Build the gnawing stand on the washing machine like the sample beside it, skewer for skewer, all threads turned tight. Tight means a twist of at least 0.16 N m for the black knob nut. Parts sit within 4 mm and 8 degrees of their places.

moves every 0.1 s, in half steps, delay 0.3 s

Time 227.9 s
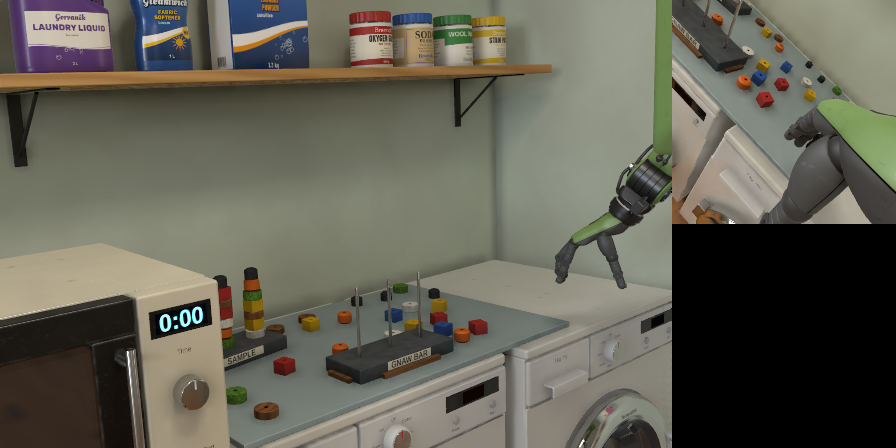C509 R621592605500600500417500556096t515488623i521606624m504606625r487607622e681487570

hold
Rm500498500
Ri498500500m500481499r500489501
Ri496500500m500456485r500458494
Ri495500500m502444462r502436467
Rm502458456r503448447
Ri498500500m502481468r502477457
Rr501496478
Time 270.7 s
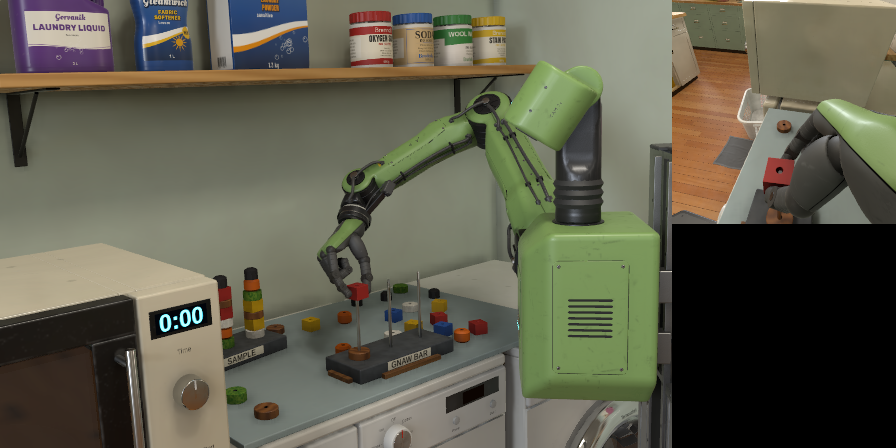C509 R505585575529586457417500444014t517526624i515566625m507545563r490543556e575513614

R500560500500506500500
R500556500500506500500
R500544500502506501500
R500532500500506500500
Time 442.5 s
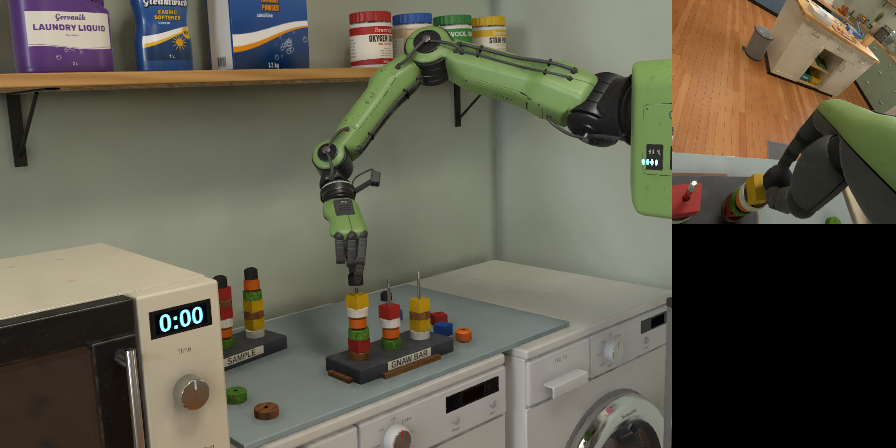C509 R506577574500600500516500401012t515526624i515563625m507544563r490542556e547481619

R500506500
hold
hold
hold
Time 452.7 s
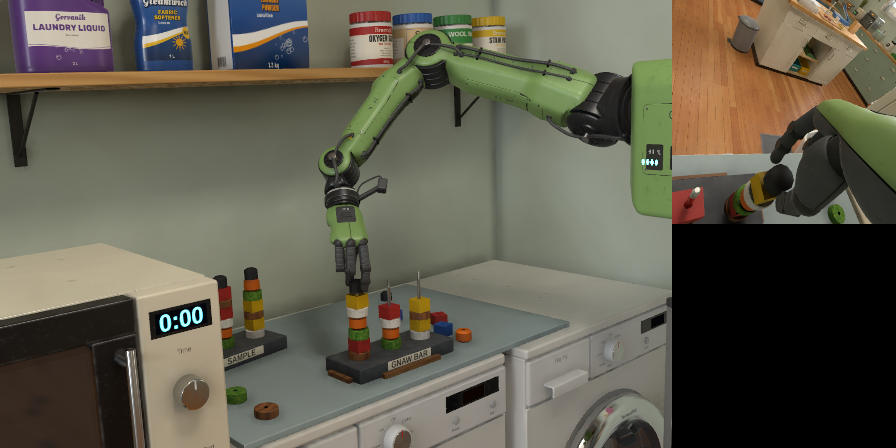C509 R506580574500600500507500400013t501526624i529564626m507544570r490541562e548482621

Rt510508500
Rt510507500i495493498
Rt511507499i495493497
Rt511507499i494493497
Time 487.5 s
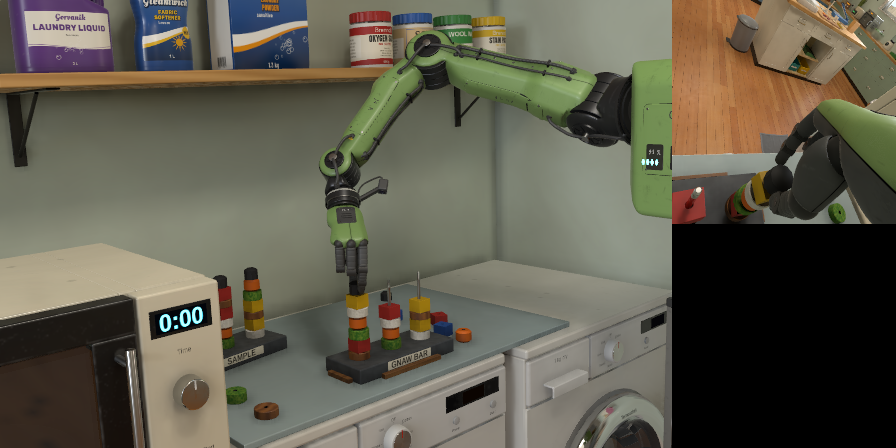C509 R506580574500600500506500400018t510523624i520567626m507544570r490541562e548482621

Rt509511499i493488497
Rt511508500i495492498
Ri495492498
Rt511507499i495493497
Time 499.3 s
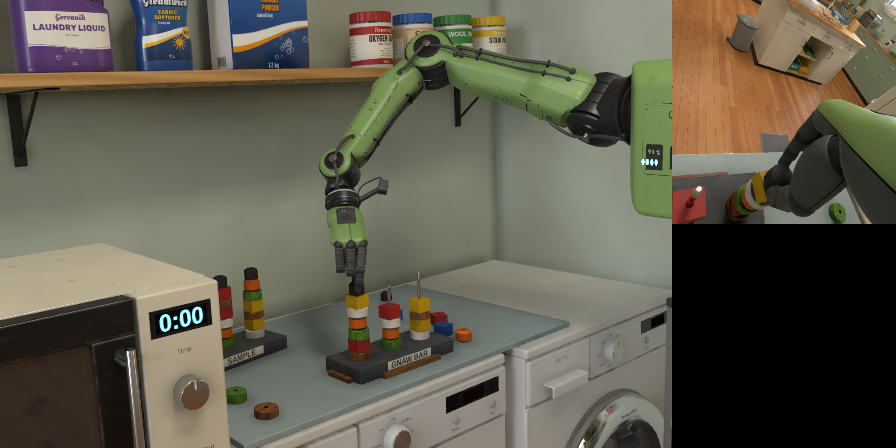C509 R506581574500600500506500400012t515527624i516564625m507544567r490541559e548483621

hold
hold
hold
hold
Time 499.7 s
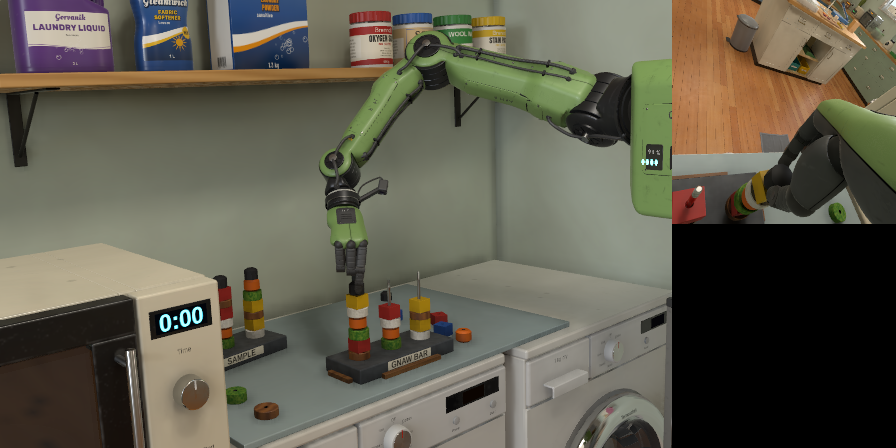C509 R506581574500600500506500400012t515527624i516564625m507544563r490542556e548483621

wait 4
Rt501514496i502487496m500500501r500500501
Rt500499500i500501500m500500502r500499502
Rt499495500i501505500m500500503
Rt495497500i505504500m500500503r500499502
Rt489501500i511500500r500500502
Rt485506500i514494500m500500502r500500502
Rt487508500i512492500r500500502
Rt496510500i504490499m500500502
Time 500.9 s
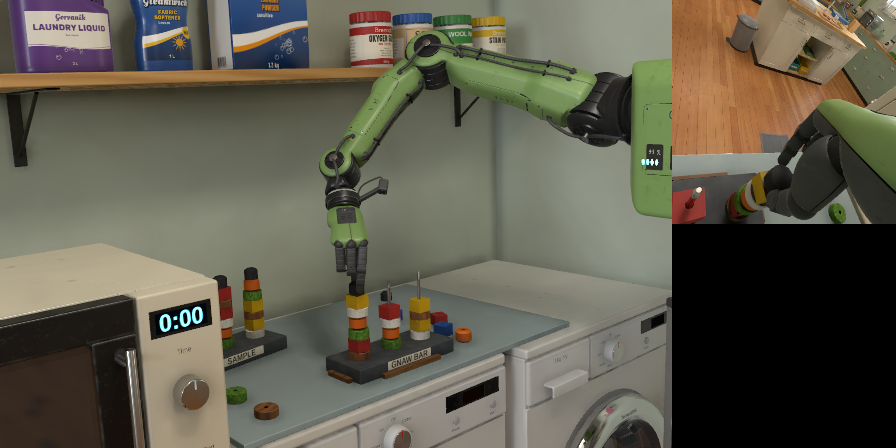C509 R506580574500600500506500400018t512524624i519568625m507544566r490541559e548482621

Rt507514499i495487497r500500501
Rt514517498i491483495r500500501
Rt516512499i492487496
Ri493488495m500500501
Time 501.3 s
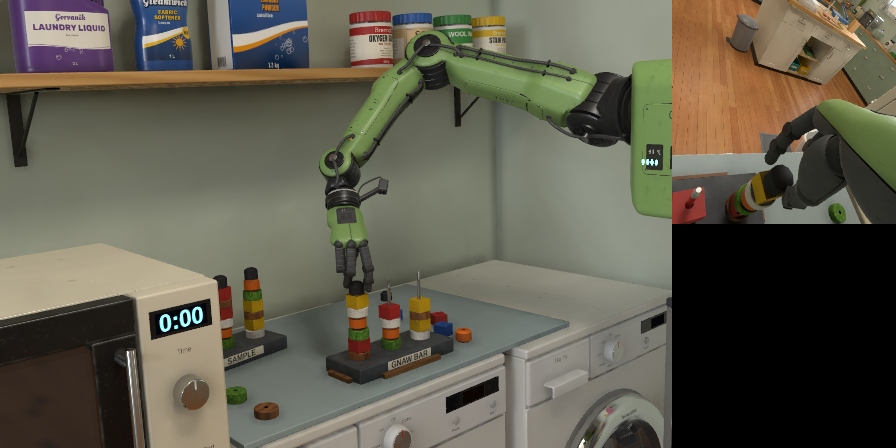C509 R506580574500600500506500400005t498532624i531559625m507544568r490541561e548482621

Rt516511497i493488494r500500501
R501500498t516513496i493487493
Rt516515495i493487493
Rt516516495i493486494
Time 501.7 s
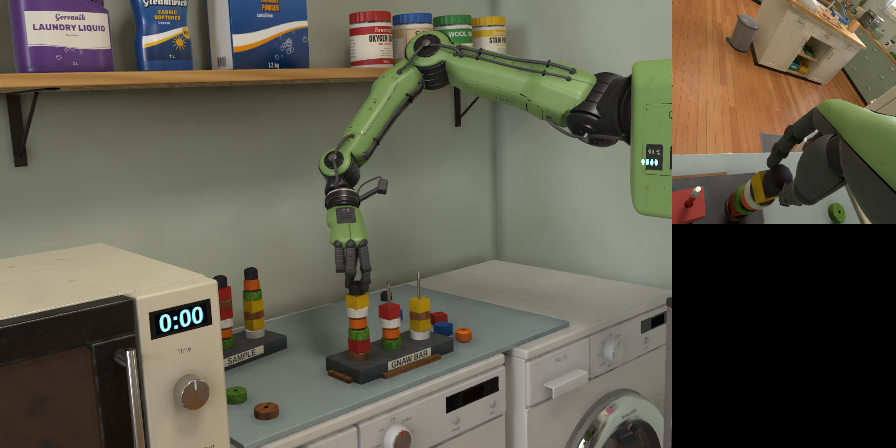C509 R506580574500600500506500400004t502532625i528558626m507544569r490541562e548482621

Rt516517495i494485494
Rt517517494i495485494
Rt517518494
Rt512498500i495503500
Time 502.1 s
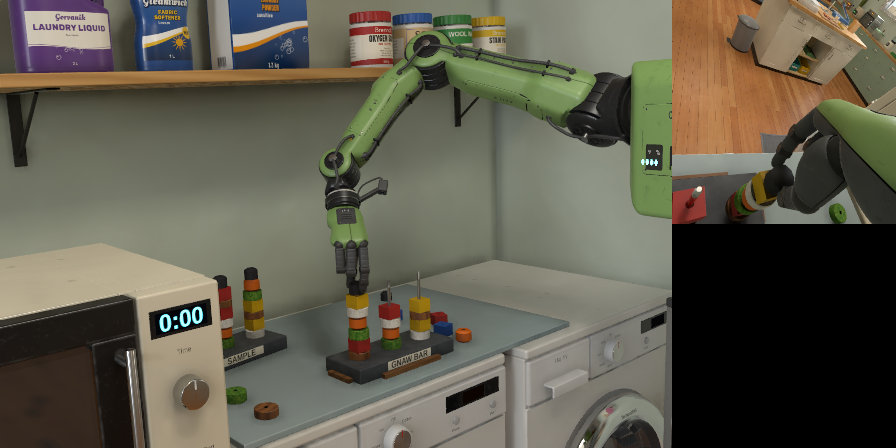C509 R506581574500600500506500400008t504530624i523561625m507544570r490541562e548483621

Rt511496501i496505500
Rt510495501i497506500
Rt501497500i502504500
Rt491500500i509501500
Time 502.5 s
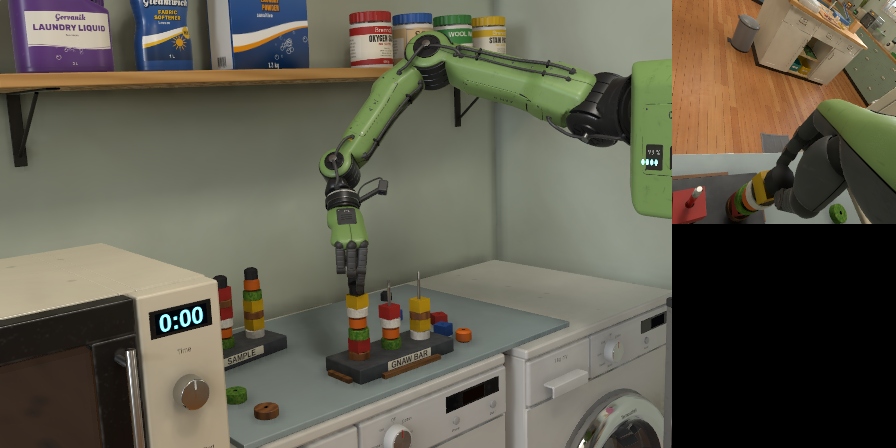C509 R506581574500600500506500400013t510526624i516564626m507544570r490541562e548483621

Rt484504500i514496500
Rt484508500i515492500
Rt491509500i508491500
Rt503513499i499488498
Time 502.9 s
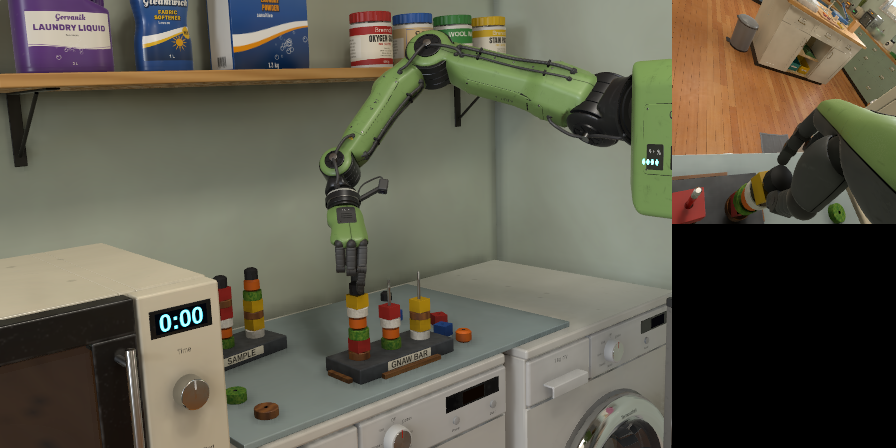C509 R506580574500600500506500400018t510523624i521568626m507544570r490541562e548482621

Rt512516498i492484495
Rt514517497i491483494
Rt516511499i493488496
Rt516511498i493488495
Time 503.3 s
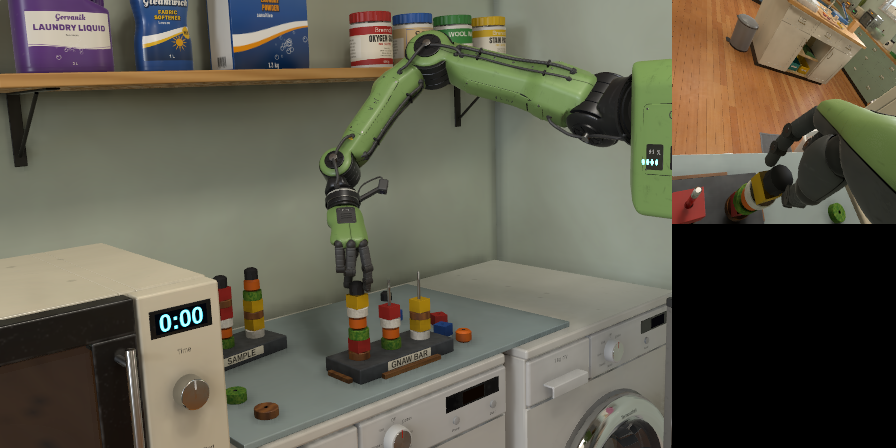C509 R506580574500600500506500400004t499532624i531559625m507544570r490541562e548482621

Ri492488494
Rt516513496i492487493
Rt517514495
Rt519515495i494486494
Ri494486494
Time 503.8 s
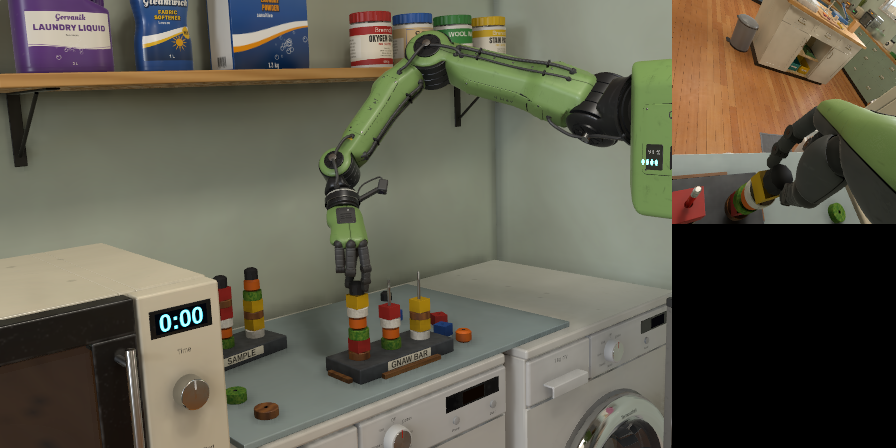C509 R506580574500600500506500400004t501532624i527558626m507544570r490541562e548482621

hold
hold
Rt515497501i496506500
Rt516495501i497509500
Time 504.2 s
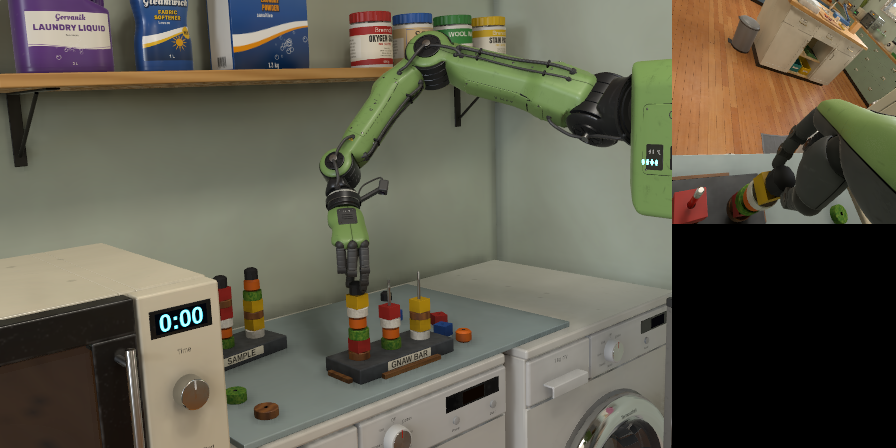C509 R507581574501600500507500400007t501530623i521560625m507544570r490541562e548483621

Rt511496501
Rt496498500i505503500
Rt487502500i512498500
Rt484507500i516493501
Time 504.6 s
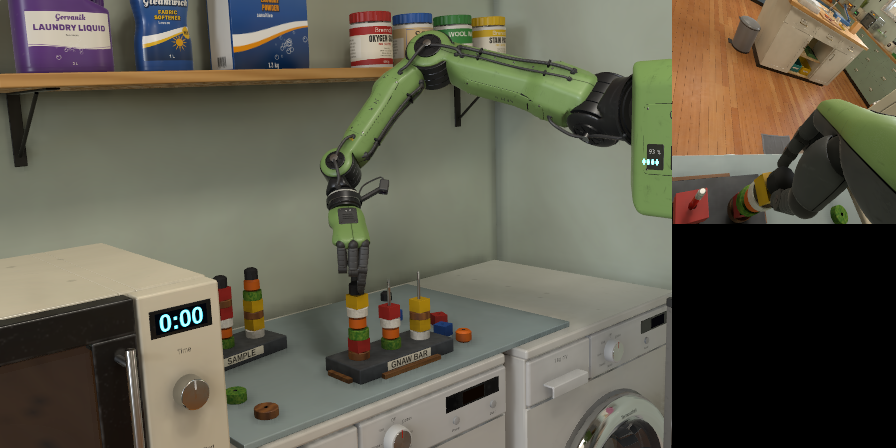C509 R507581574500600500507500400014t510525624i516564625m507544570r490541562e548482621

Rt488509500i512491500
Rt498511500i503489499
Rt508515499i494485496
Rt513517497i490483494
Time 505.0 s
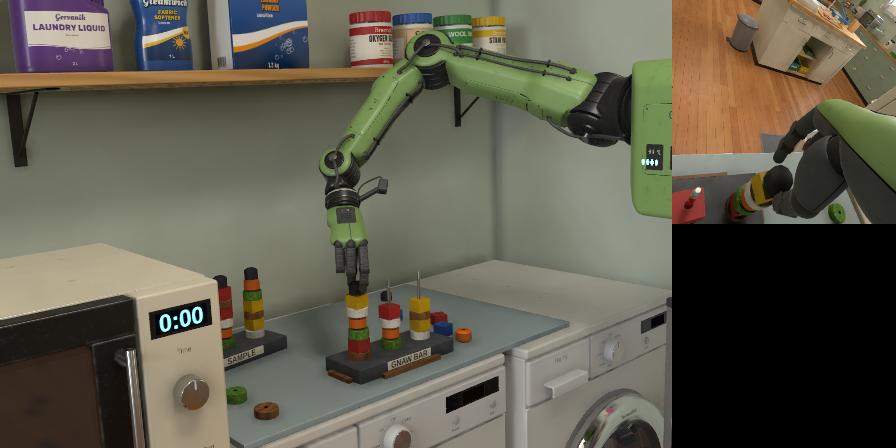C509 R506580574500600500506500400015t504525624i527566626m507544570r490541562e548482621

Rt516512499i493488496
Rt516511498i493488495
Rt516512498
Rt516513497i492488494
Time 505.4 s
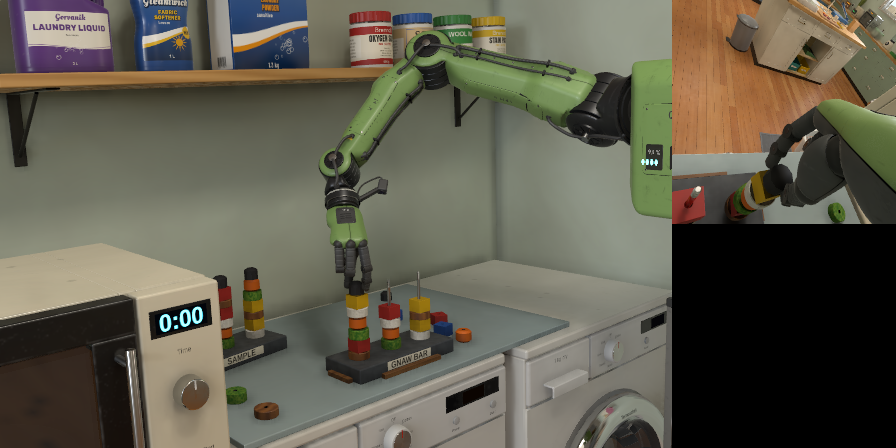C509 R506580574500600500506500400002t500533625i529557625m507544570r490541562e548482621

Rt517514496
Rt518515495i493487493
Rt519516495i495487494
Rt519517495i495486494
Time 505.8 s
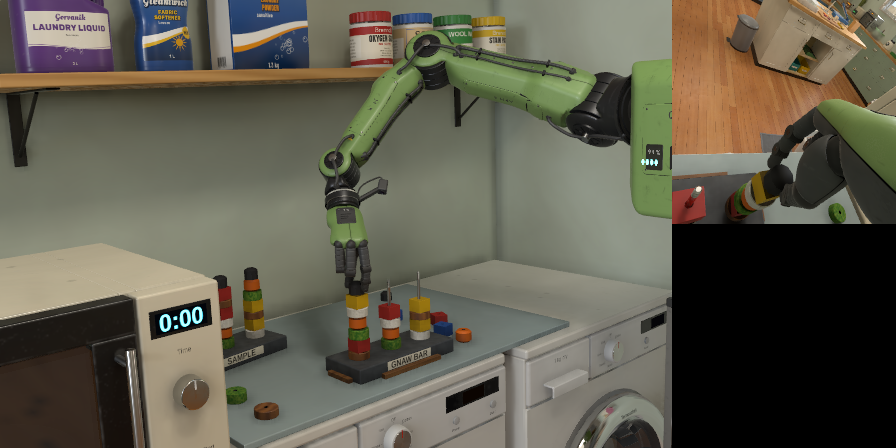C509 R506581574500600500506500400004t501532624i527557625m507544570r490541562e548482621

hold
Rt515515496i498487495
Rt513507499i498497499
Rt507497500i498507501
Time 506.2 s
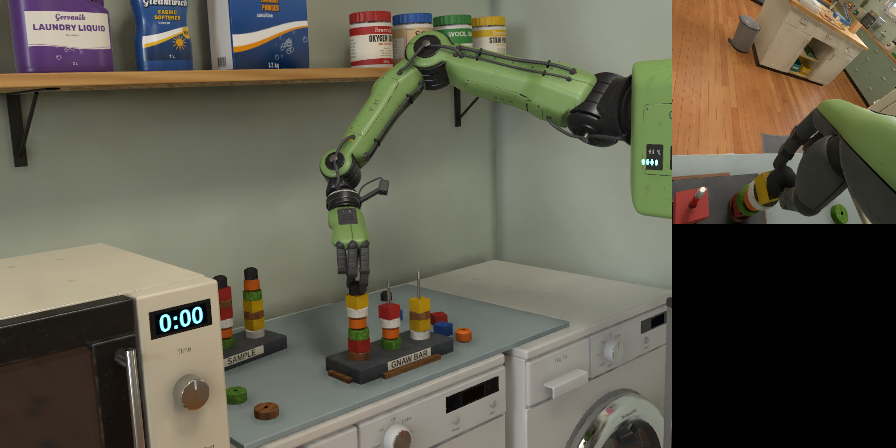C509 R507581574501600500507500400008t502529623i520560625m507544570r490541562e548483621

Rt505495500i497509501
hold
Rt499498500i499503500
Ri501501500
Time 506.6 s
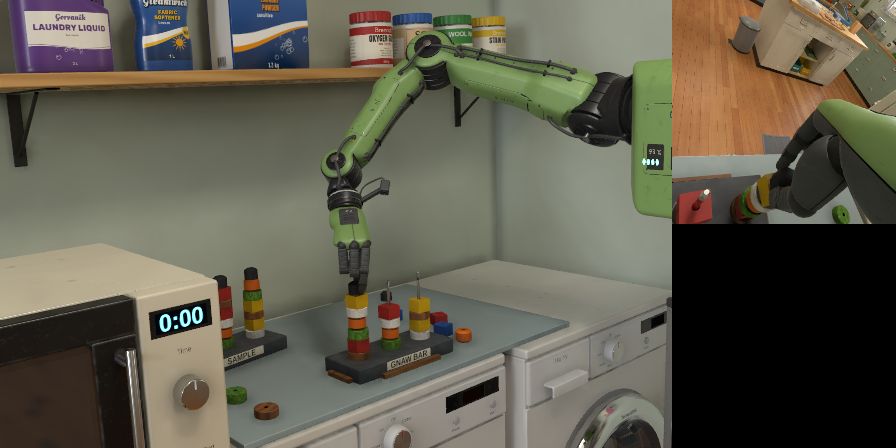C509 R507581574501600500507500400012t514526624i517562625m507544570r490541562e548483621

hold
Ri500501500m500500501r500500501
Rt500501500m499499503r500499503
Rm499499504r500499503
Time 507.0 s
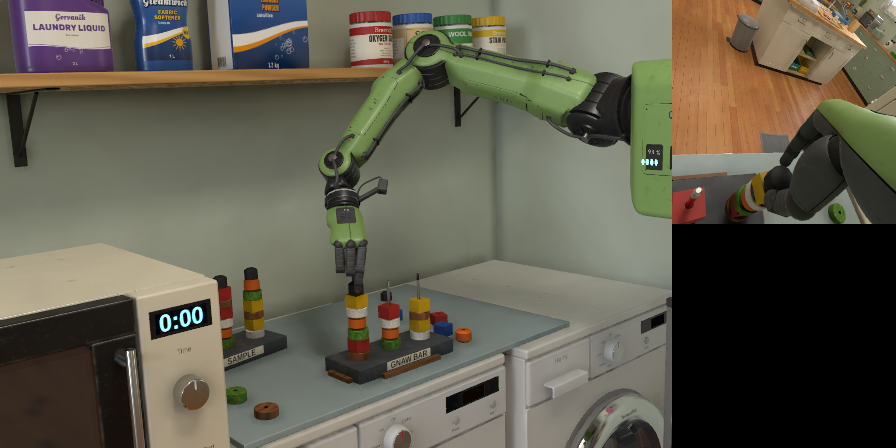C509 R506580574500600500506500400019t516523624i514569626m507544570r490541562e548482621

R501498498500496500500t500497500i500504500
R501484498500484500500t499488500i500512500m500501502r500500501
R498470499499476502500i500512500m500501501
R492460501490484505500
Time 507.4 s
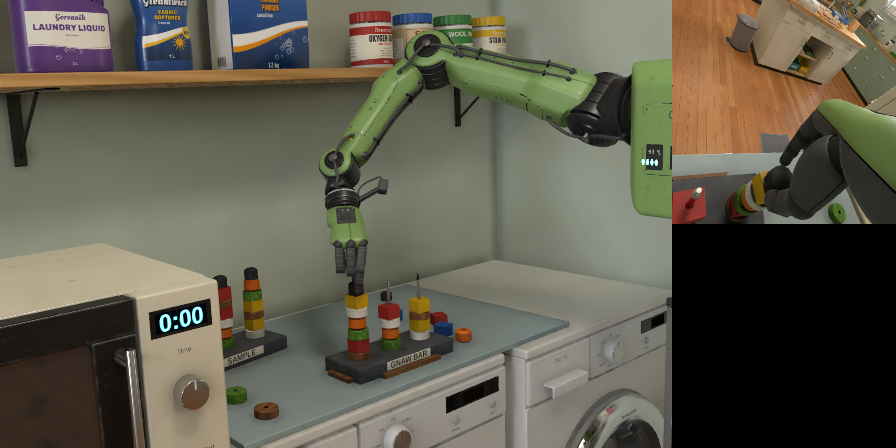C509 R506580574500600500506500400018t516523624i515570626m506543573r490540565e548482621

R486458504480502511500t500497500
R482472506471526512500
R479488503467546511500
R473496498464556508500
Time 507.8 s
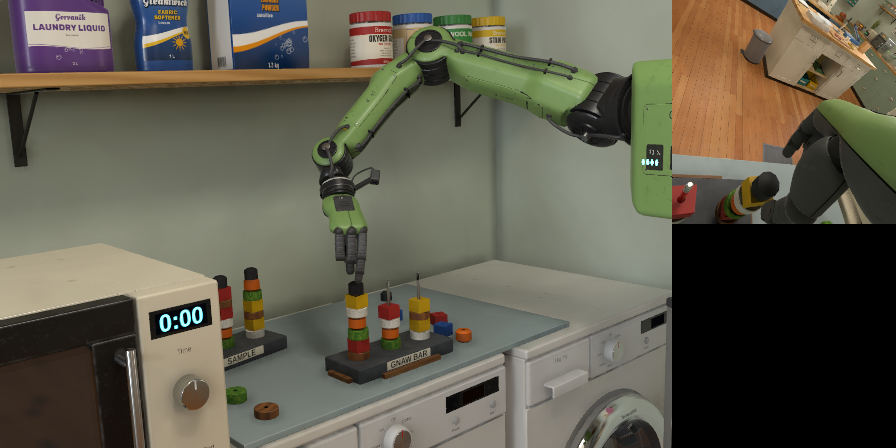C509 R504574574497600495518495402036t514512624i515582626m506544574r490540566e548481620

R470500492462558507500
R471502488462556507500
R471504488461556506500
R472506487461556503500
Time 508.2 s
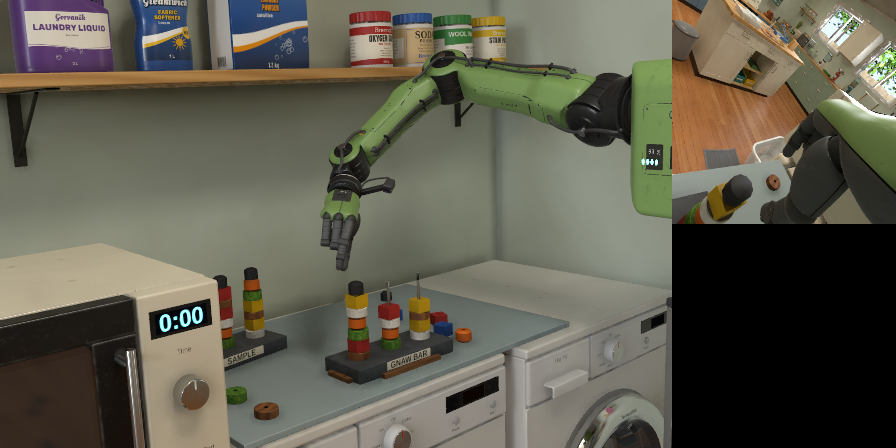C509 R500571574486596476490474404037t515511624i515582626m506544574r490540566e558491637

R473508485461556503500
R474512481461554503500
R473514477460554500500
R472518471460556495500
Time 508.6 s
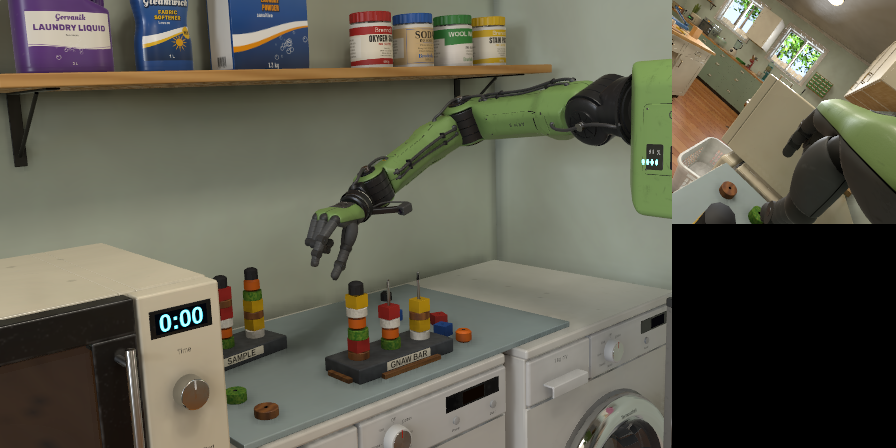C509 R492571570466584457451446432037t515511624i515582626m506544574r490540566e570514649

R470522464462556489500
R467530456466556481500
R462536446468552473500
R458550435470546464500
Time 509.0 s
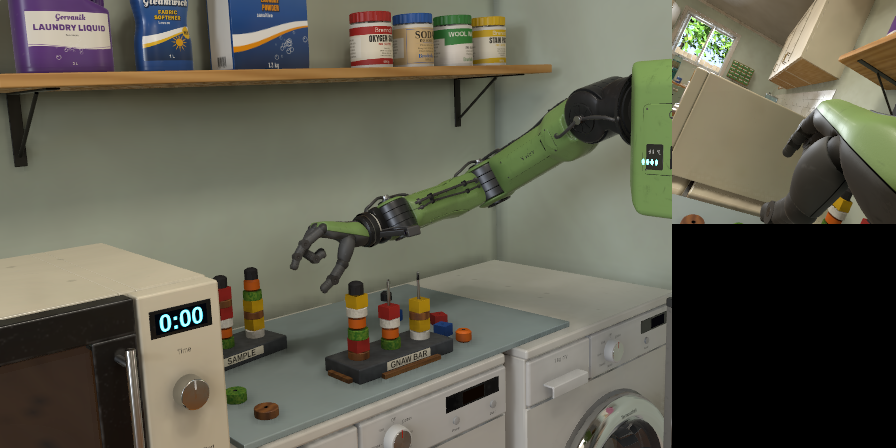C509 R485574565449571452430433476037t515511624i515582626m506544574r490540566e580547645

R456564428472540455500
R459578428474532451500
R462586433475526452500
R469586444478522458500
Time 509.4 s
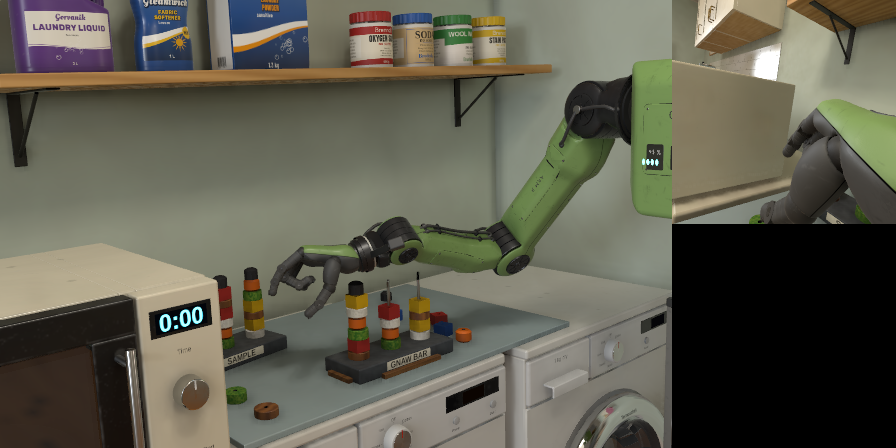C509 R477583552448572455415451519037t515511624i515582626m506544574r490540566e582577617

R475578455483518464500
R482560466487514473500
R487542475490510481500
R494522489496506489500
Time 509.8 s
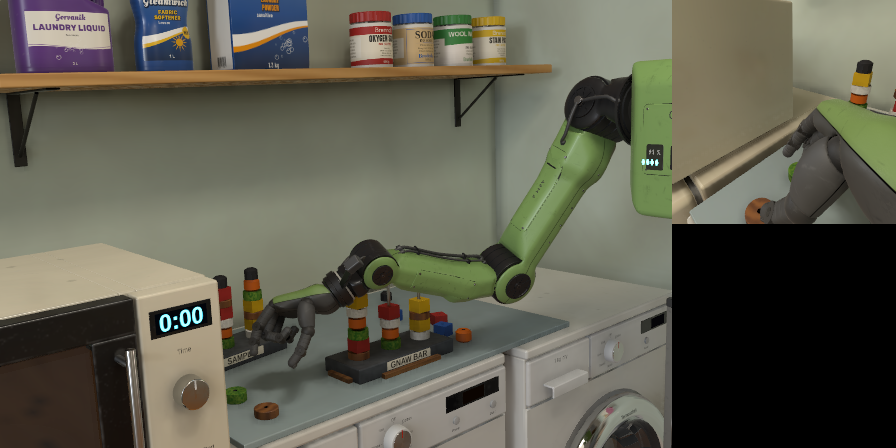C509 R470602538465579450410487541037t515511624i515582626m506544574r490540566e575583588

hold
hold
hold
hold
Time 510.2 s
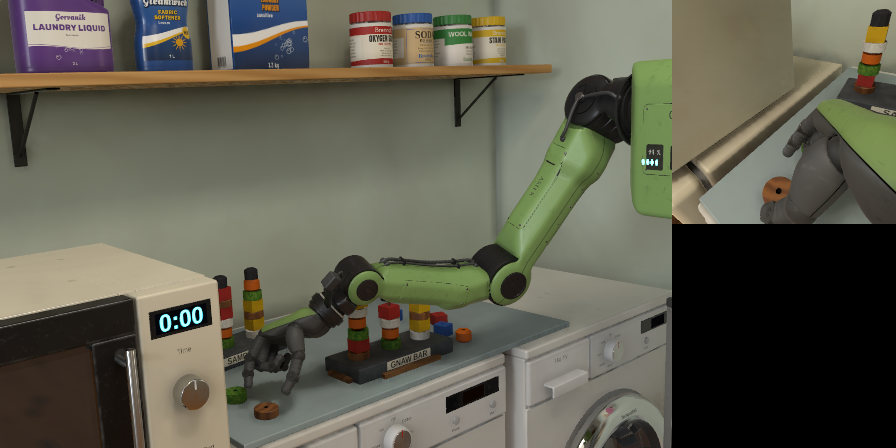C509 R468610533472580447412500548037t515511624i515582626m506544574r490540566e570581579

hold
R500500500
R499502502
hold
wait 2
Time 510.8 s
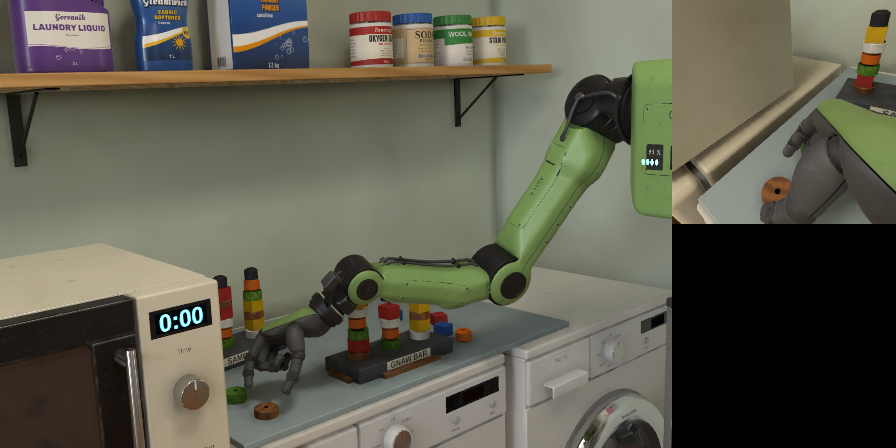C509 R468610534472580447412500547037t515511624i515582626m506544574r490540566e570581579

R500518494500498500500t500506500i500496500
R498536490500496500500
R498542493i500495500
R498534499t500504500i500495500
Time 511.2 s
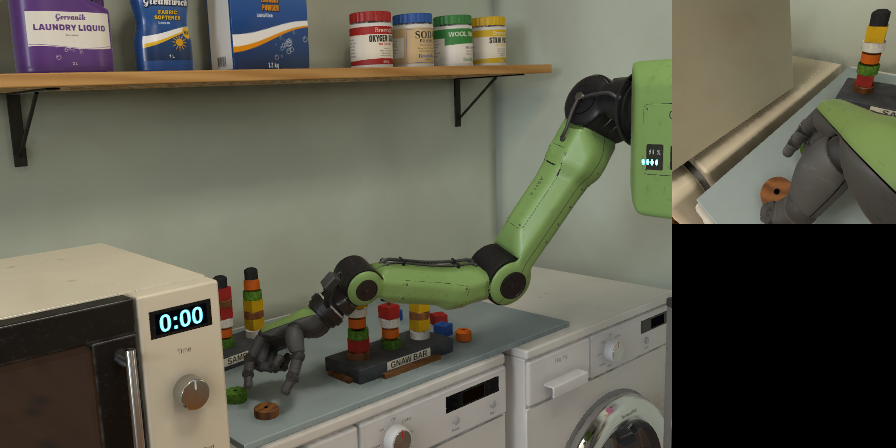C509 R467610534472580447412500547037t515512624i515582626m506544574r490540566e570581579

R500520500t500504500i500494500
Ri500494500
Rt500504500i500494500
R500498500500500500500t500504500i500493500
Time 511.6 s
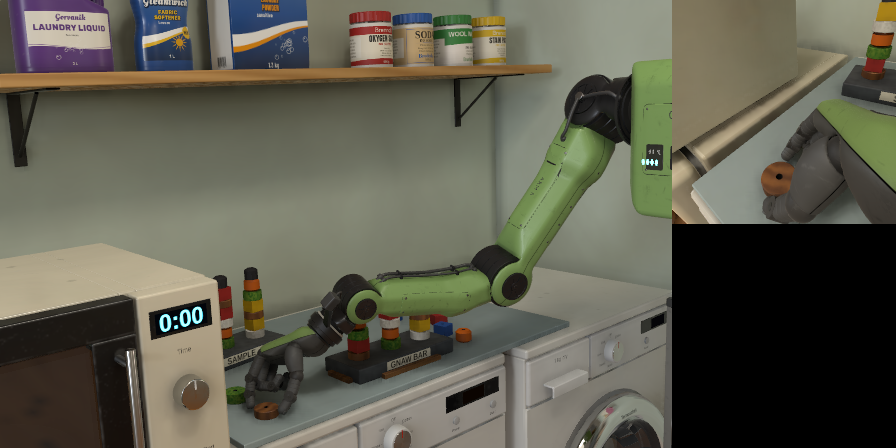C509 R467618533473580446411501546027t515518624i515576626m506544574r490540566e571581577

Rt500504500i500493500
Ri500495499
R500500500t501510498i501490497m500500498r500500498
Rt501517496i502484495m500500497r500500497
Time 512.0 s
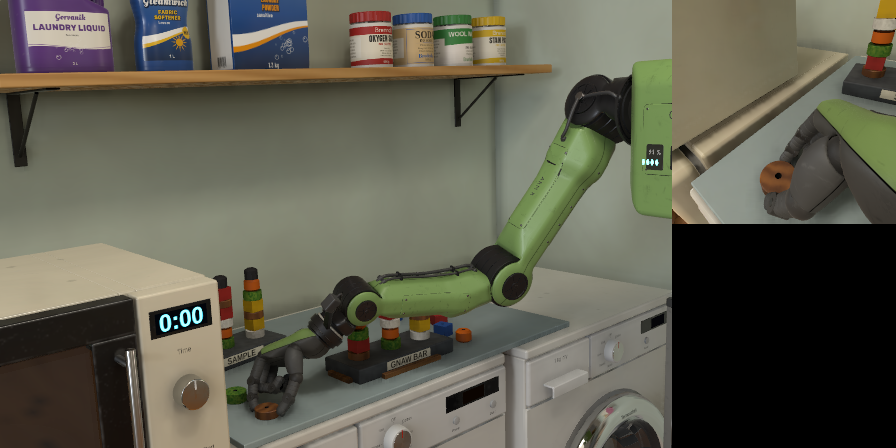C509 R467619533473580446411500546021t515521625i515570626m506544574r490540566e571581577

Rt501518495i502484495m500500497
Rt501519495i502482495m500500497r500500497
Rm500500497r500500497
Rm500500497
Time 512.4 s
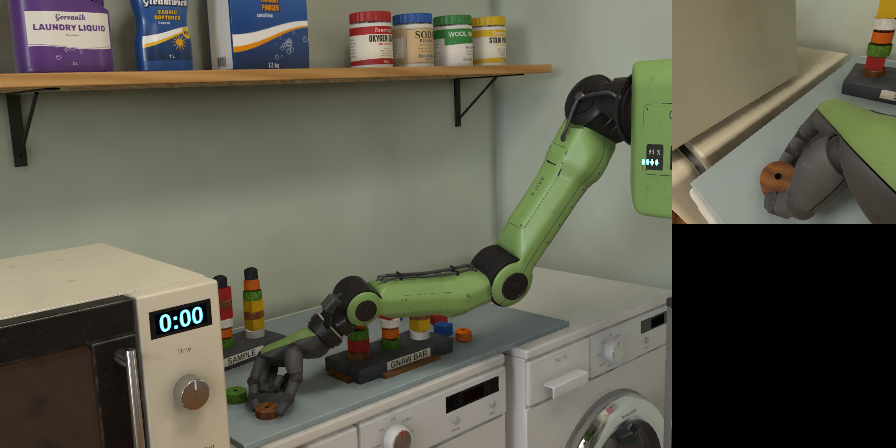C509 R467619533473580446411500546019t515522624i515568625m506544572r490540564e571581577

R500494500m500500497r500501497
R502472501
R503446508502500504500t501518496i503482495m500500497r500501497
R508424525505500512500
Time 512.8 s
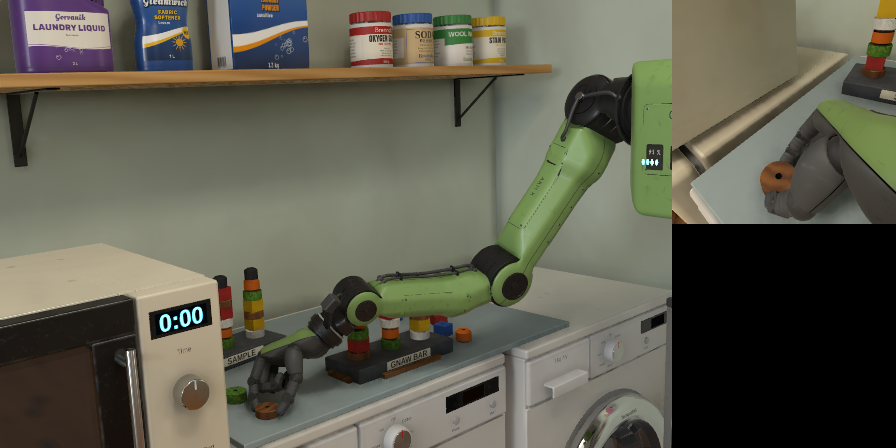C509 R467619533473580446411500546019t515522624i515568625m506544569r490540560e571581577

R512414542506498521500m500500497r500501498
R517410557508496528500
R522412566511494530500
R527418573511492533500m500501498r500501499
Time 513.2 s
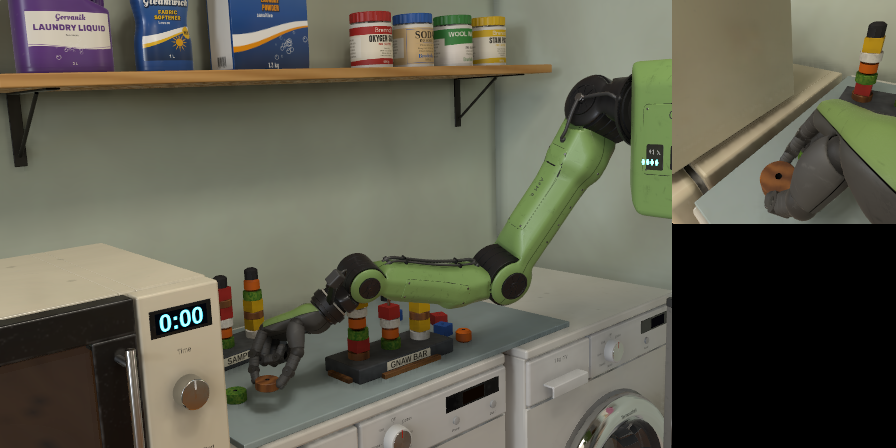C509 R468606536468579448411494545019t515522624i515568625m506544565r490542557e571581581

R529428577510488535500
R530446581508482533500
R532464583506476529500
R536486587507464519500
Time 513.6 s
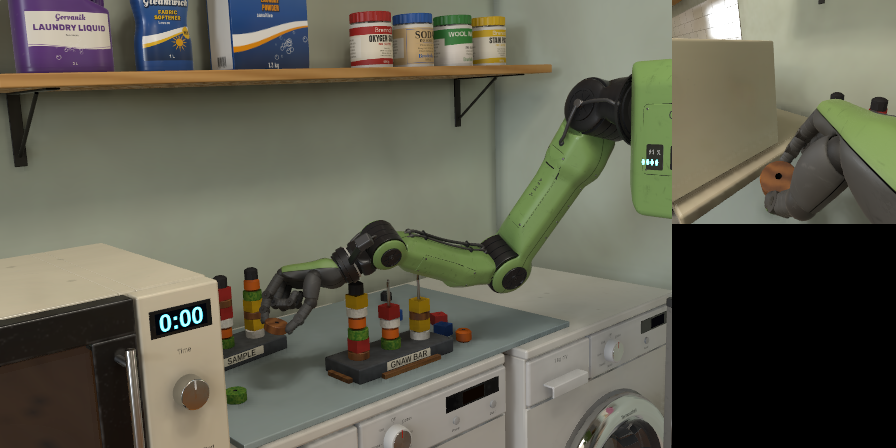C509 R472587552452574452413470540019t515522624i515568625m506545563r490543556e576581600

R537504582508452507500
R540516574508446494500
R542522565510444482500
R548522557514444475500
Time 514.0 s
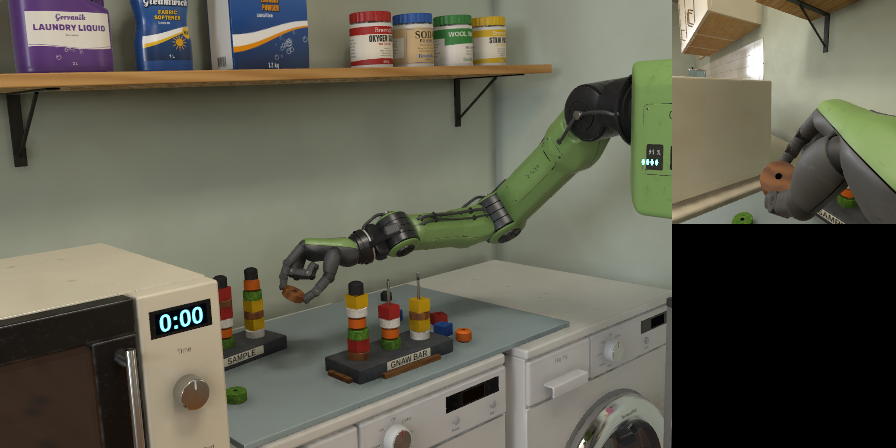C509 R480581570451567445414452518020t515522624i515568625m506545562r490543556e582564634

R555520553515444471500
R562514545515444468500
R565510538516446466500
R563508528513452469500
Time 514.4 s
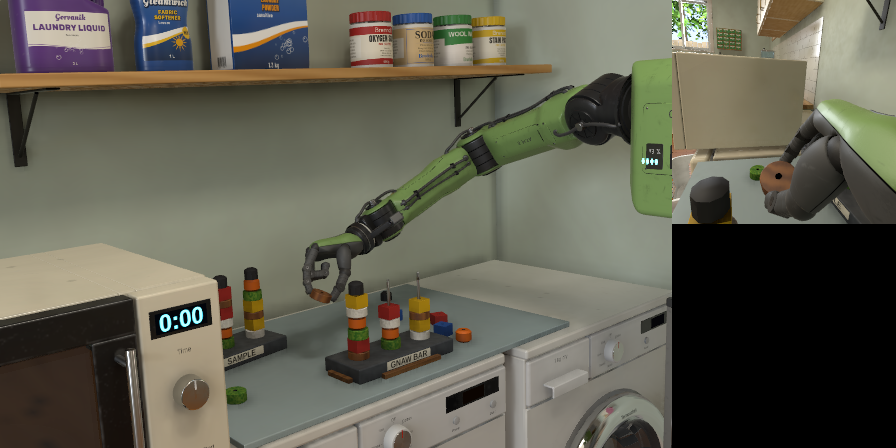C509 R491586583486577438409465477020t515522624i515568625m506545562r490543556e578530651

R560504520512458474500
R548502512510468479500
R536500507507476485500
R520500504505488491500
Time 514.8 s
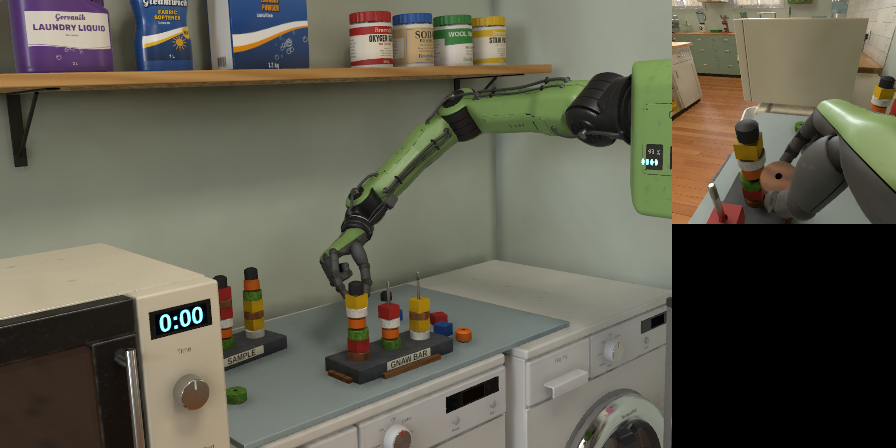C509 R506589591527581448419490442020t515522624i515568625m506545562r490543556e568510648

R506500502503496497500
hold
hold
R500498497
